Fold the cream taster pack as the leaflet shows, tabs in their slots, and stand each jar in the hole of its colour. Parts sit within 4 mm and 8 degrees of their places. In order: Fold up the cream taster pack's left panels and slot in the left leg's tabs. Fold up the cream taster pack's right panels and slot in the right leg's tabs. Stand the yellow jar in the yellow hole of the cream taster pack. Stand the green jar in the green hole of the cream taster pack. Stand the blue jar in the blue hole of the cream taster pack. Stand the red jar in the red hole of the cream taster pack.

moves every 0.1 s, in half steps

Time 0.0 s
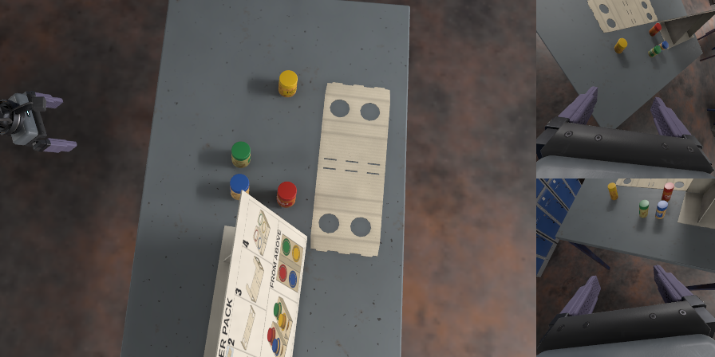C569 R404931442559577524535503406094e368817381 L487924549517577439431465436094e421872642

hold
B501497501
B502490502
B504479504
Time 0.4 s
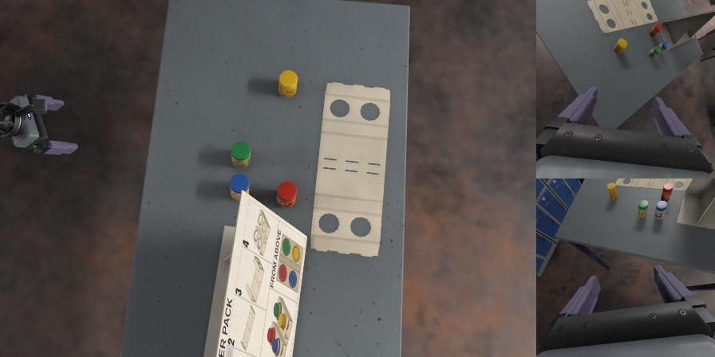C569 R405931440559577525535503407094e369817380 L487924547518577439431465436094e421872641

B505469506
B507460507
B509452509
B511445511
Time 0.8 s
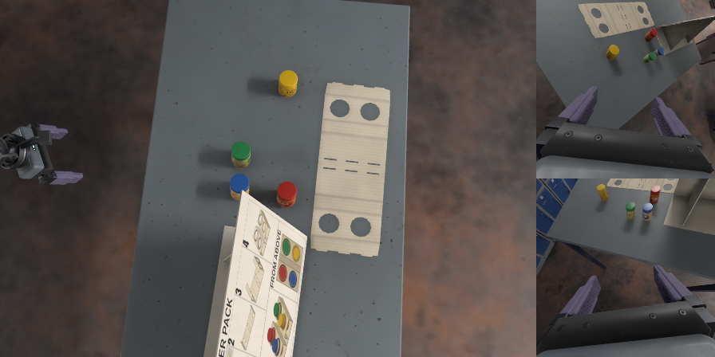C569 R409931421559577526538503407094e374818363 L489924531519577439433465434094e421872625

B512440511
B512437512
B512436512
B512437512
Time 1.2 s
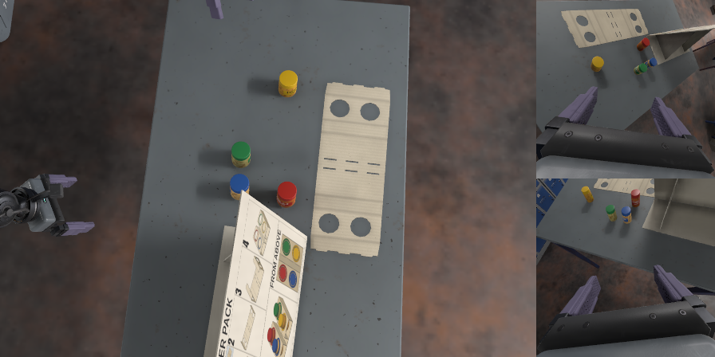C569 R417931394558577528541503409094e384817335 L492924507522577440435465432094e421872599

B512438512
B511441512
B510446511
B509453509
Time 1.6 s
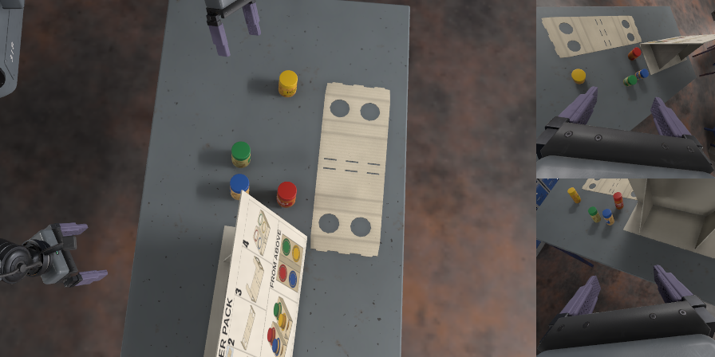C569 R425931370557577530544503410094e394817309 L496924485524577441438465430094e421872574

B508461507
B506469506
B504478504
B501489502
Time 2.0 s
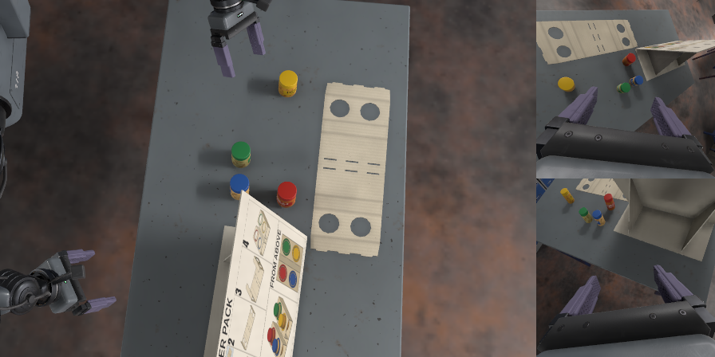C569 R429931359556577531546503411094e400817295 L498924475525577441439465429094e422872560

hold
hold
hold
hold
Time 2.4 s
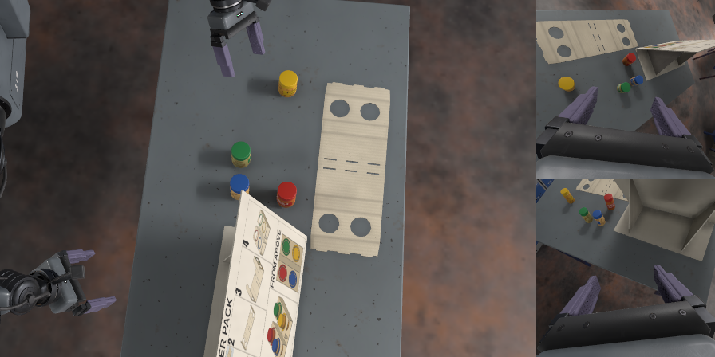C569 R428931359556577531546503411094e400817295 L498924475525577441439465429094e422872560

hold
hold
R520496504499502502469 L510496498499502497460
R541492511499506502500 L519492495500504496460
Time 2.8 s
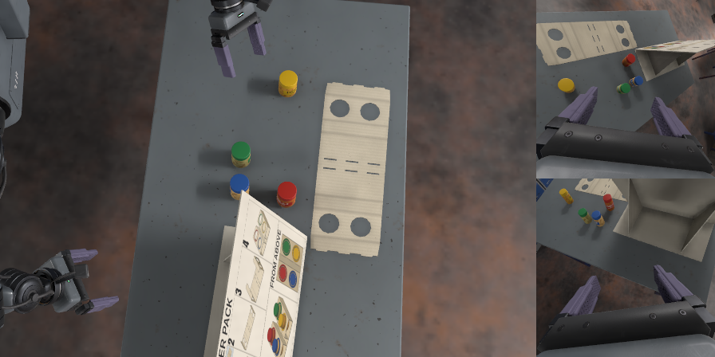C569 R431931360556577530545503411094e400817295 L499924475525577441438466430094e422872560

R565486516499508502500 L530490491500504494460
R578484520500508504500 L534488491499504493500
R590482523500508506500 L541484489499504491460
R595480527500510506500 L545484486499506491460
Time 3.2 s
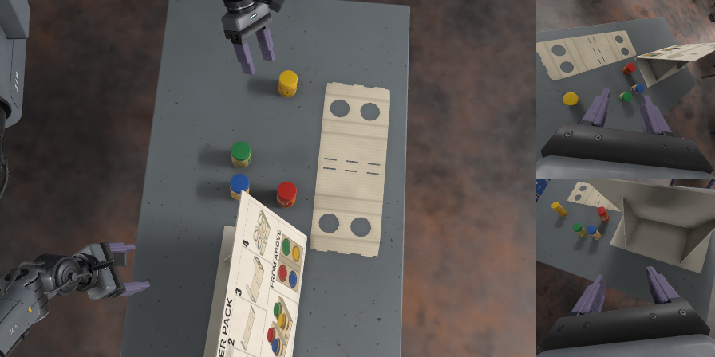C569 R449927365555579526538504408064e401816295 L508921472527575440433470432047e427871557

R597478528498510504500 L545484486499506491460
R598478526498510504500 L544484488498506490461
R598480524500512506500 L544484488498506490500
R598480524499512508500 L544482488498506488500
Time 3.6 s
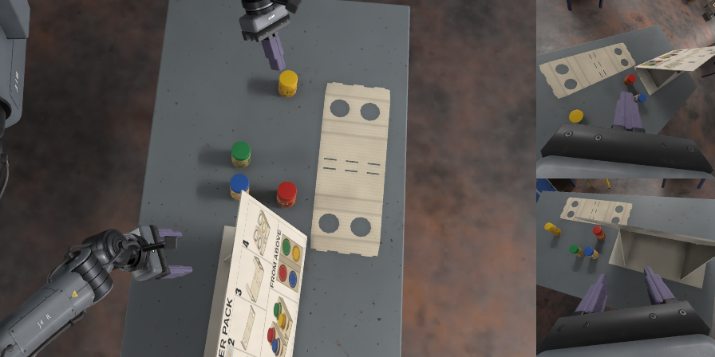C569 R472923371555581521530505405063e400827295 L518917469529572437428474436000e434870552

R597480523497512507500 L544482488500506489500
R597480523498512506500 L544484488500506489500
R597480523498512506500 L545484486498506488500
R596482525497512507500 L545484486498508488500
